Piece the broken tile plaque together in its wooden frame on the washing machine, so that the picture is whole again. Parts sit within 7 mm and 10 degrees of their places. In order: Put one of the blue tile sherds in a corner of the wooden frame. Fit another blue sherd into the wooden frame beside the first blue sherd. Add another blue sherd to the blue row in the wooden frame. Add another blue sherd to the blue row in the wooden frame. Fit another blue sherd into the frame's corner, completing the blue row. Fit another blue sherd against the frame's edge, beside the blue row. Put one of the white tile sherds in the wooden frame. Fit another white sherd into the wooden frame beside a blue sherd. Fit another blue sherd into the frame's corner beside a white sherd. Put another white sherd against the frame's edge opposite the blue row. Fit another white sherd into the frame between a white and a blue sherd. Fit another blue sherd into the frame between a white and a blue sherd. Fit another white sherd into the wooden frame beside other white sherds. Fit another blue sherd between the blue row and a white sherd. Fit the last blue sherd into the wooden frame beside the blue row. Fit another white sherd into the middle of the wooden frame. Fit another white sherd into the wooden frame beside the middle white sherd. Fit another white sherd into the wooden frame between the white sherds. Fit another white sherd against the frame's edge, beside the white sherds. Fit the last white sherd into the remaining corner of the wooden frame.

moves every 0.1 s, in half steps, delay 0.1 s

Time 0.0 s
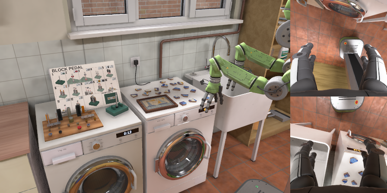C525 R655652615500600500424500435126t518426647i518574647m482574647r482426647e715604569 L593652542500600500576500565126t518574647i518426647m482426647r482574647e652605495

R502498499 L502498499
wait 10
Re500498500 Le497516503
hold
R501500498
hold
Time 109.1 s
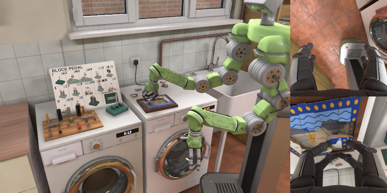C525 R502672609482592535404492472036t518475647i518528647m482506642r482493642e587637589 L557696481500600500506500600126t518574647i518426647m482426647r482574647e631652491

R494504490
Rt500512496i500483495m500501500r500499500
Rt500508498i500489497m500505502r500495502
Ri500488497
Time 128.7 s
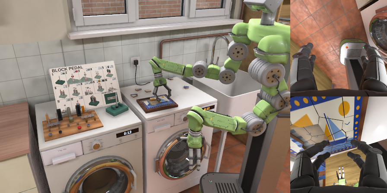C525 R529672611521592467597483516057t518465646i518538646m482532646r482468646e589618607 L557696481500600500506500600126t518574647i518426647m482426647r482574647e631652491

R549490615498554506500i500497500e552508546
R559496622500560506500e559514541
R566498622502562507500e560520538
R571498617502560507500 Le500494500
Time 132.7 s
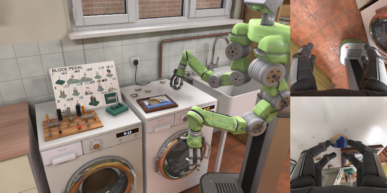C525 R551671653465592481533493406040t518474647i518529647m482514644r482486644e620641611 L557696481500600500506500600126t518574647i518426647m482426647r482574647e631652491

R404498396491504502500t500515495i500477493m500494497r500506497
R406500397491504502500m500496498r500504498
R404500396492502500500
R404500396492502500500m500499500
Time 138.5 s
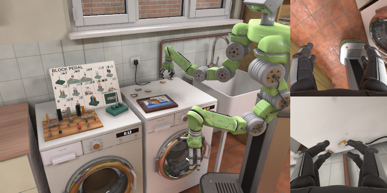C525 R543664698498592539400500493045t518470647i518531646m482530646r482470647e598634626 L557696481500600500506500600126t518574647i518426647m482426647r482574647e631652491

hold
B504502500
B514508500
B528515500
B537520500
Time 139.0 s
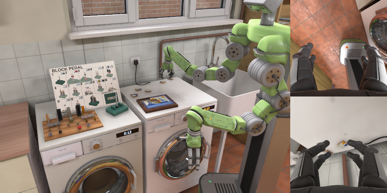C525 R540663697497592538400500493045t518470647i518531646m482530646r482470647e596634625 L555695480499600499506501600126t518574647i518426647m482426647r482574647e629652490

B539521500
B532517500
B518509500
hold
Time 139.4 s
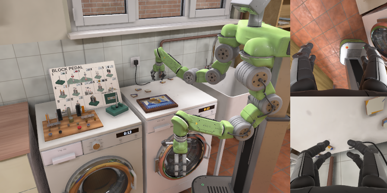C525 R522664689499592539400501493045t518470647i518531646m482530646r482470647e580634618 L537697472501600500506500600126t518574647i518426647m482426647r482574647e614652483

hold
hold
hold
hold
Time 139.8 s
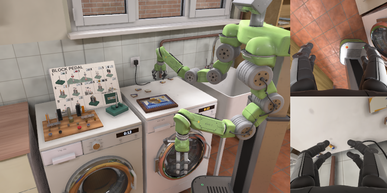C525 R526663691497592538400500493045t518470647i518531646m482530646r482470647e580634618 L540695473499600500506500600126t518574647i518426647m482426647r482574647e614652483

hold
hold
hold
hold
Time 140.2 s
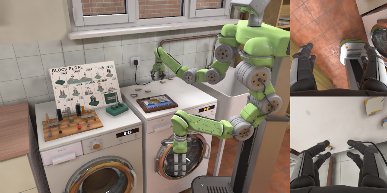C525 R523664689498592539400501493045t518470647i518531646m482530646r482470647e579634618 L538696473500600500506500600126t518574647i518426647m482426647r482574647e613652483

hold
R503500505500504500500
R506502514500510500500
R518506538500522500500
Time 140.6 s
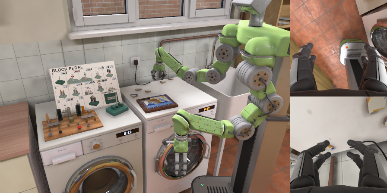C525 R525664691499592539400500496045t518470647i518531646m482530646r482470647e579634619 L539696473500600500506500600126t518574647i518426647m482426647r482574647e613652483

R532510563502536501500
R545516585502550501500
R548520596502556501500
R545530591501554502500
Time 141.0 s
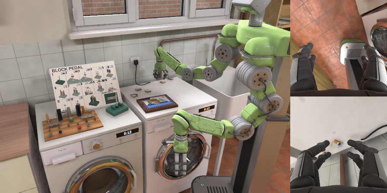C525 R531667705509592538403501522045t518470647i518531646m482530646r482470647e577631625 L539696473500600500506500600126t518574647i518426647m482426647r482574647e613652483

R539536577501546502500
R526532549502532501500
R514520525502518501500
R507510506
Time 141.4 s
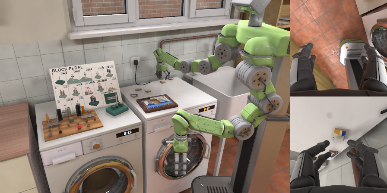C525 R538674719520592534413501549045t518470647i518531646m482530646r482470647e575622637 L538696473500600500506500600126t518574647i518426647m482426647r482574647e613652483

hold
hold
hold
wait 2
R501496498
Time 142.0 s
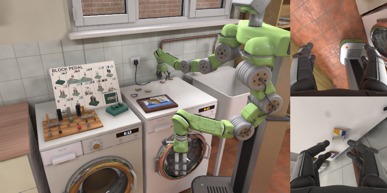C525 R538675719520592534414500550045t518470647i518531646m482530646r482470647e575622638 L539696473500600500506500600126t518574647i518426647m482426647r482574647e613652483

hold
hold
R501498496
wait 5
R501508498
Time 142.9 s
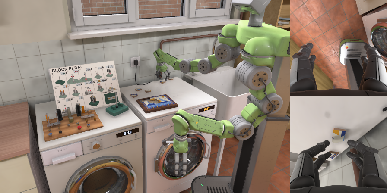C525 R538675719520592534414500550045t518470647i518531646m482530646r482470647e574622638 L539696473500600500506500600126t518574647i518426647m482426647r482574647e613652483

R501518498
R501524496
R501524496t500504499i500497500m500497500r500503500
R503518497t500510499i500492500m500492500r500508500
